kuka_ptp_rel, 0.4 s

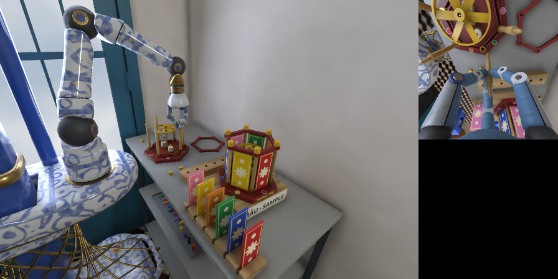R joints -58 19 -66 115 20 59 23, 439 13 183, 0 0 -100, 77 -64 0, 6, tips 0 -10 145, 11 6 146, -10 5 146. Torso joints 479. Base. Camera 55 -745 542, 52 72 -46, 81 -58 2

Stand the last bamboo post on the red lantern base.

PTP_REL {A1 -4.89, A2 -2.34, A3 -1.70, A4 2.91, A5 -1.91, A6 -1.70, A7 3.47}
GRIP(0.0)
